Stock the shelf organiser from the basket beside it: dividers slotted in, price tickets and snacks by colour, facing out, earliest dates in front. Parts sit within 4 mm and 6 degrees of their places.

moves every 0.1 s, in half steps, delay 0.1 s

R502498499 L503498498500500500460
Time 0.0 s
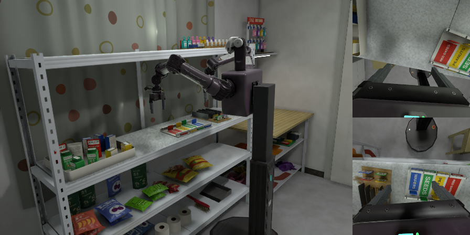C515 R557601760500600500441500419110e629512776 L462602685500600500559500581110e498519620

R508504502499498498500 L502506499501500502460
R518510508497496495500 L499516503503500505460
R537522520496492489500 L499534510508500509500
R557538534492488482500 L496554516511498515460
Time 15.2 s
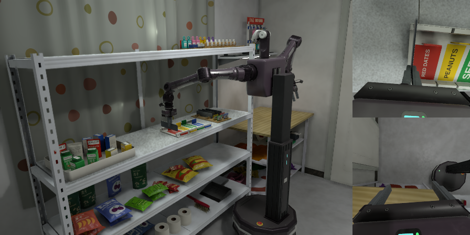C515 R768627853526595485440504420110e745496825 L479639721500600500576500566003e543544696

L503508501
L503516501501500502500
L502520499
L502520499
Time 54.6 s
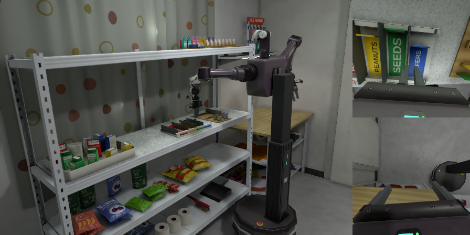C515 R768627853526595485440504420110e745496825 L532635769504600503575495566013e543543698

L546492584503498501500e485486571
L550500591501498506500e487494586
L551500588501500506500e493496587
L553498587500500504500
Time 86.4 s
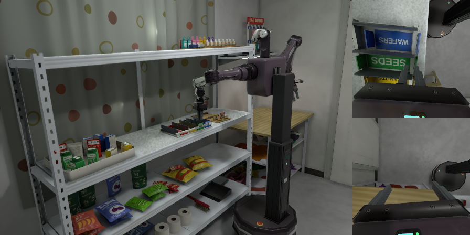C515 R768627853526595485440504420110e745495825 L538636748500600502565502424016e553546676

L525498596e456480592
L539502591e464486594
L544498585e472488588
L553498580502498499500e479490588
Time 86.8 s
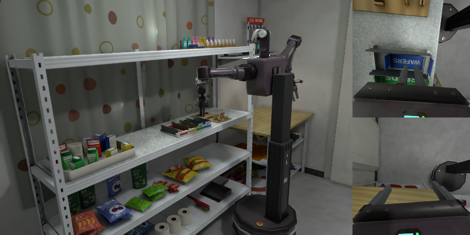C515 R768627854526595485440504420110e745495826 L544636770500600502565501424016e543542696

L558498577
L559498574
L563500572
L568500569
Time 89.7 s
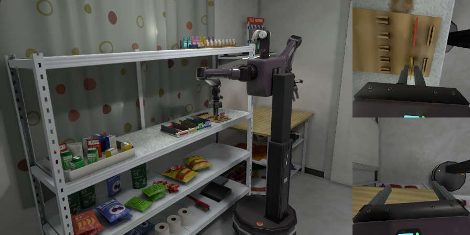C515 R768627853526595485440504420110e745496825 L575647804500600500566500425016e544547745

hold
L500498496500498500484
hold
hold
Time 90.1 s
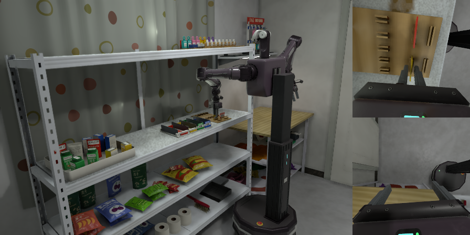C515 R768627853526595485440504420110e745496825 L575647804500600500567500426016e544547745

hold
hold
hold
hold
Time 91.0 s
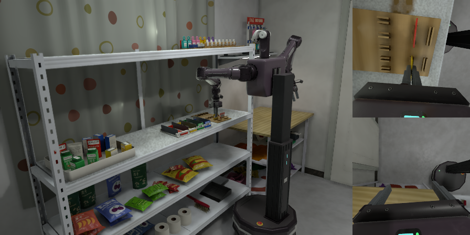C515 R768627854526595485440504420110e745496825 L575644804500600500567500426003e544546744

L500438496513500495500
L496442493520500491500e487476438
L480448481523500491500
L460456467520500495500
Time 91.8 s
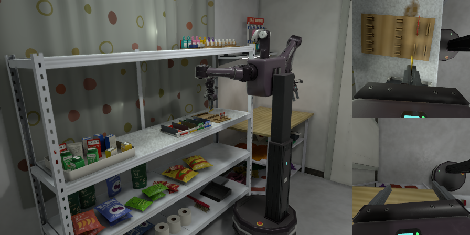C515 R768627853526595485440504420110e745496825 L562625794505598520567512427003e540540711

L425500418500500507500
L431500415500500507500
L434500413500500507500
L438500409500500507500
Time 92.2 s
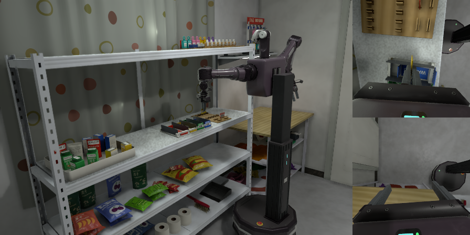C515 R768627853526595485440504420110e745496825 L545625777500598520566515427003e545543690

L443500406500498507500
L450500404498498508500
L455500401498500508500
L458500399497500506500e555522443
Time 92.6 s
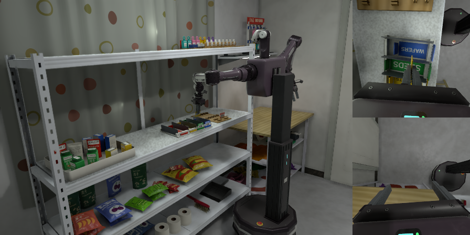C515 R768627853526595485440504420110e745496825 L532625756495598520566518427003e555547673

L464500398497500506500e557526446
L469502402496500505500e552512454
L476518419488500500500e521490481
L486534443484500496500e490482506
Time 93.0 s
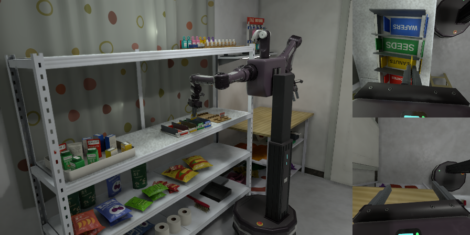C515 R768627853526595485440504420110e745496825 L524625734490598518565520426003e568551660

L492544474482500489500
L497546495481500488500
L501536502485500490500
L502524499490500494500
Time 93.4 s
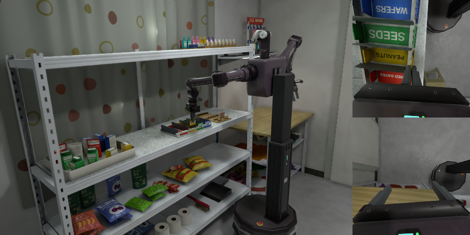C515 R768627853526595485440504420110e745496825 L521634727497600505565505425003e563548665

L502512496
L505502497
hold
hold
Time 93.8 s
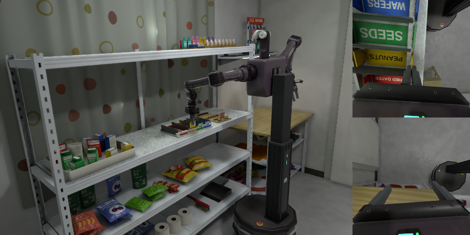C515 R768627853526595485440504420110e745496825 L521638727500600500565500424003e560548668

hold
hold
hold
L502498499
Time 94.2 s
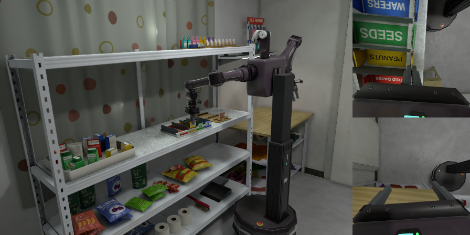C515 R768627853526595485440504420110e745496825 L521638727500600500565500424003e559548668

hold
hold
L502500499
hold
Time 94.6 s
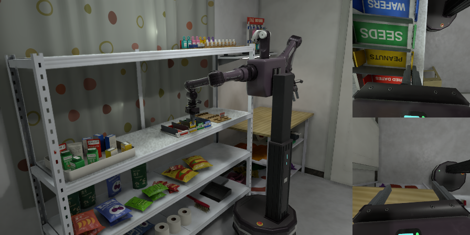C515 R768627853526595485440504420110e745496825 L522638727500600500565500424003e559548668

hold
L503508501
L503516501
L503520498
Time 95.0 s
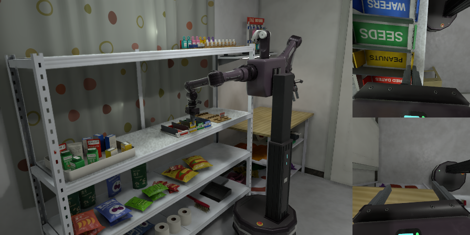C515 R768627853526595485440504420110e745496825 L522639728500600500565500424003e559548668

L502520499498500501500
L502520499
L502520499500500500500
L501520497
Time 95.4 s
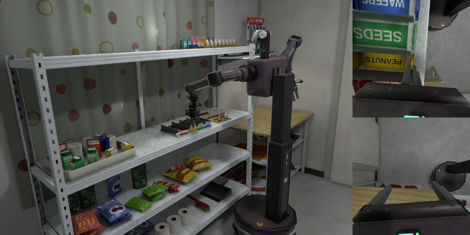C515 R768627853526595485440504420110e745496825 L522644728500600499566500425003e558548670

L502516499
L502508499
hold
hold
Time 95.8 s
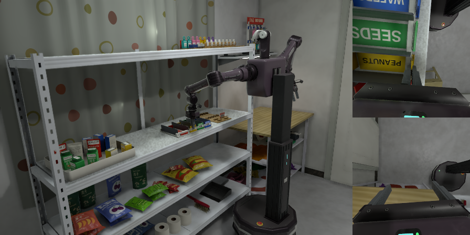C515 R768627853526595485440504420110e745496825 L522646727500600500566500424003e557548670

hold
L502504499500500500513
hold
hold
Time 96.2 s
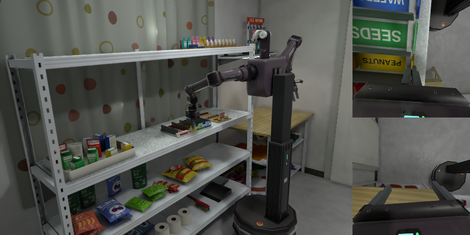C515 R768627853526595485440504420110e745496825 L522646727500600500566500425003e557548670

hold
hold
hold
hold
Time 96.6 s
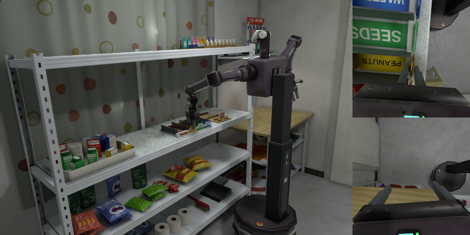C515 R768627853526595485440504420110e745496825 L522647728500600499566500424016e557548671

hold
hold
hold
L502488499
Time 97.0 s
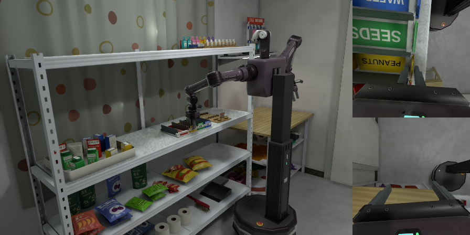C515 R768627853526595485440504420110e745496825 L522647728500600500566500424016e557548670

L503472501
L505450509503500501500
L509438523505500501500
L519458554
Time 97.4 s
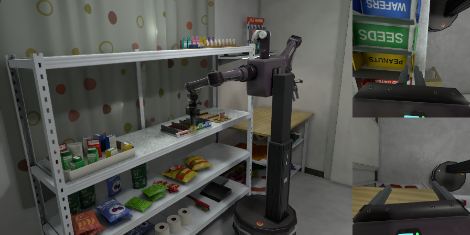C515 R768627853526595485440504420110e745496825 L522639729499600501566501425016e559548669

L529486583
L534498598502500499500
L538500598e455496565
L544500592e458494571
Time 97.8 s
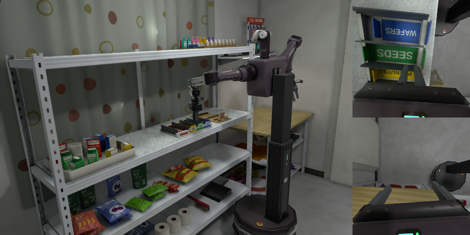C515 R768627853526595485440504420110e745496825 L528636748499600503566502425016e552548677

L548498588e461496576
L553498585e464496578
L556498585501500497500
L557498583
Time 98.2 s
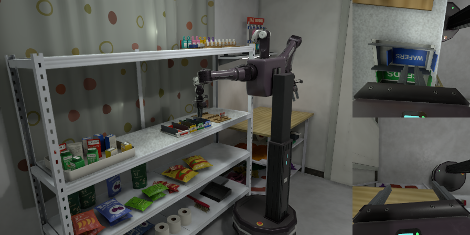C515 R768627853526595485440504420110e745496825 L539636768499600503566502425016e544547694

Re500500500 L560500581e483492591
L565500580e489482597
L567498577e494482594
L571498572e502482596
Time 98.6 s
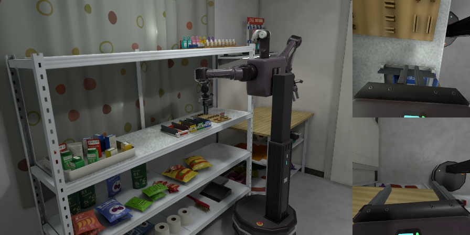C515 R768627854526595485440504420110e745496825 L553636787500600502566502425016e540545714

L571498567e509488596
L575498565
L578500563501500497500e520494590
Re497504499 L580500562e531486593
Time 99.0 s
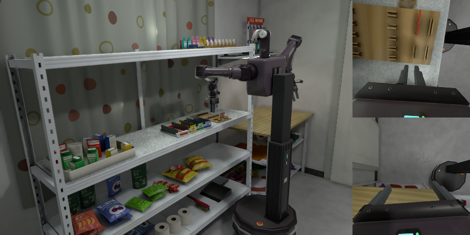C515 R768627853526595485440504420110e745496825 L570636803501600502566501425016e541542735

L578498559e535492588
L576500551500500500500e536500579
L566502543500500500500e539488572
L543510523498500501500e533488553
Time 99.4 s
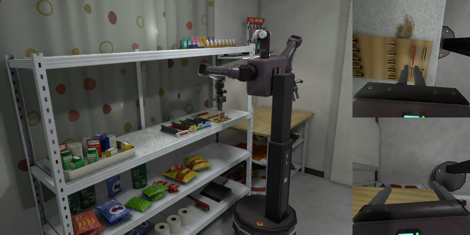C515 R768627854526595485440504420110e745496825 L587636816501600502566501425016e549541754

L519514510497500502500
L505510501
hold
hold
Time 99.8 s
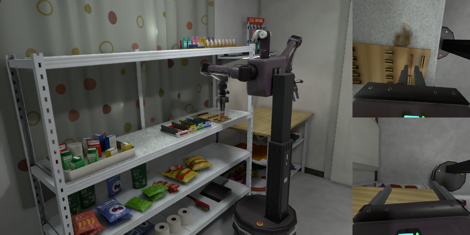C515 R768627854526595485440504420110e745496824 L591638819500600500566500425016e554540762

L500500496
hold
hold
L500498496
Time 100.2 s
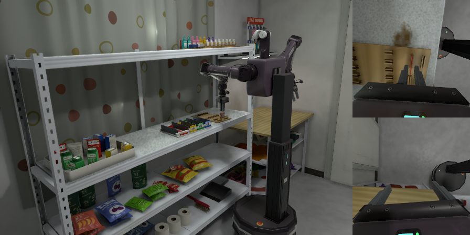C515 R768627853526595485440504420110e745496824 L591638819500600500566500425016e554540762

hold
hold
hold
hold
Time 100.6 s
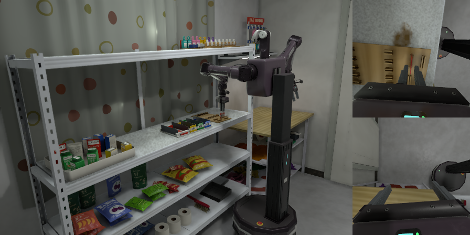C515 R768627853526595485440504420110e745496824 L591638819500600500566500425016e554540762

hold
L500508496
L500516496
L500526496500502500500
L499534498
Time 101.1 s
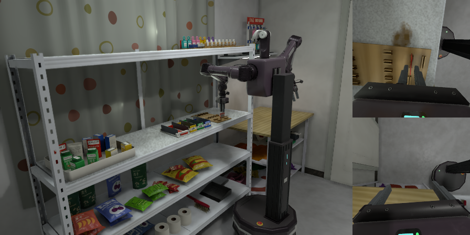C515 R768627854526595485440504420110e745496825 L591640818500600500566500425016e554541762

L499530498
L500518496
L500508496
L501502497
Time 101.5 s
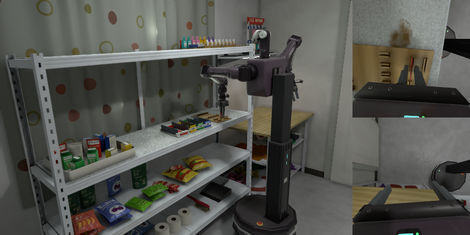C515 R768627854526595485440504420110e745496825 L591647818500600500565500424016e554544763

hold
hold
L499498498500500500484
hold
hold
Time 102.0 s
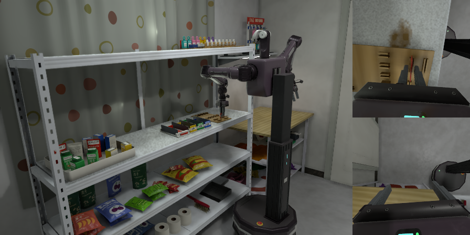C515 R768627853526595485440504420110e745496824 L591647819500600500565500424016e554545763

L500498496
hold
hold
hold
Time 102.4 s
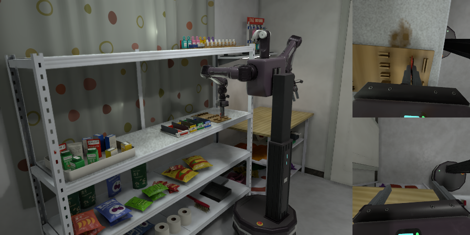C515 R768627854526595485440504420110e745496824 L591647818500600500565500424003e554545763

hold
L501488497
L501472497
L500452496502500499500
L500440496505500497500
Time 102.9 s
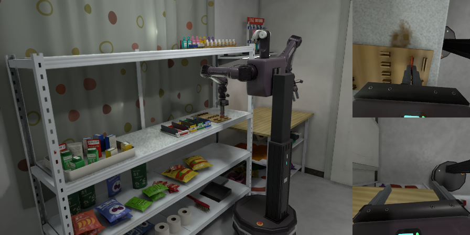C515 R768627854526595485440504420110e745496824 L591644819500600500565500424003e554543763

L497438495512500493500e477470460
L491444489519500489500e467474438
L468456472517500490500
L441472453511500496500
